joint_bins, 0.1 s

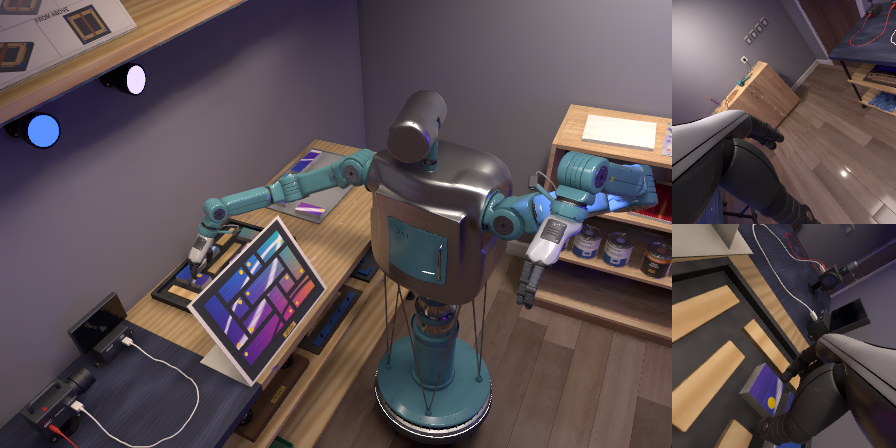R joints 14 59 12 74 62 -60 -33, 470 -637 58, 2 -23 -97, 99 12 0, 34, tips 15 13 125, 15 79 125, 6 44 68. L joints 18 123 26 93 119 -85 16, 386 416 510, 0 0 -100, -100 0 0, 96, tips 15 12 123, 21 -106 124, 4 -106 125. Torso joints 313. Base. Camera 1155 610 1271, -58 -52 -63, -61 79 -9

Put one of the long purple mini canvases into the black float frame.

100 123 156 146 120 124 146 106 128 127 128 128 128 128 128 128 129 128 128 128 128 128 128 128 255 128 128 128 128 128 128 128 128 128 128 128 128 128
